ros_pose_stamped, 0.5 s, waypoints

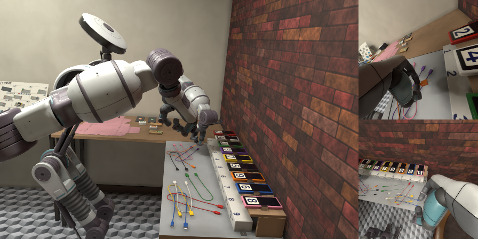R 452 -488 417, -34 50 -80, 90 -7 -42, 9, tips 24 37 133, 26 79 135, 8 54 93. L 631 263 68, -1 2 -100, 47 -88 -2, 0, tips 22 -48 134, 29 -64 135, 9 -54 89. Base. Camera 435 -1366 707, 4 96 -28, 100 -2 6
right_pose: {position: {x: 0.4524, y: -0.4883, z: 0.4165}, orientation: {x: -0.731, y: -0.605, z: -0.030, w: 0.314}}
right_gripper: {position: 0.0092}
right_thumb: {thumb_x: 0.0241, thumb_y: 0.0373, thumb_z: 0.1331}
right_index: {index_x: 0.0260, index_y: 0.0795, index_z: 0.1352}
right_middle: {middle_x: 0.0084, middle_y: 0.0542, middle_z: 0.0930}
left_pose: {position: {x: 0.6308, y: 0.2633, z: 0.0684}, orientation: {x: -0.970, y: -0.244, z: 0.000, w: 0.012}}
left_gripper: {position: 0.0000}
left_thumb: {thumb_x: 0.0222, thumb_y: -0.0480, thumb_z: 0.1339}
left_index: {index_x: 0.0287, index_y: -0.0641, index_z: 0.1354}
left_middle: {middle_x: 0.0087, middle_y: -0.0544, middle_z: 0.0889}
base: {forward: 0.0000, left: 0.0000, turn_left: 0.000}

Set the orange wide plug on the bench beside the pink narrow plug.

right_pose: {position: {x: 0.4523, y: -0.4880, z: 0.4169}, orientation: {x: -0.731, y: -0.605, z: -0.030, w: 0.314}}
right_gripper: {position: 0.0094}
right_thumb: {thumb_x: 0.0242, thumb_y: 0.0370, thumb_z: 0.1333}
right_index: {index_x: 0.0256, index_y: 0.0796, index_z: 0.1353}
right_middle: {middle_x: 0.0083, middle_y: 0.0540, middle_z: 0.0933}
left_pose: {position: {x: 0.6161, y: 0.3161, z: 0.0664}, orientation: {x: -0.856, y: -0.516, z: 0.006, w: 0.012}}
left_thumb: {thumb_x: 0.0251, thumb_y: -0.0534, thumb_z: 0.1310}
left_index: {index_x: 0.0292, index_y: -0.0601, index_z: 0.1333}
left_middle: {middle_x: 0.0087, middle_y: -0.0544, middle_z: 0.0883}
base: {forward: -0.0001, left: 0.0002, turn_left: 0.000}
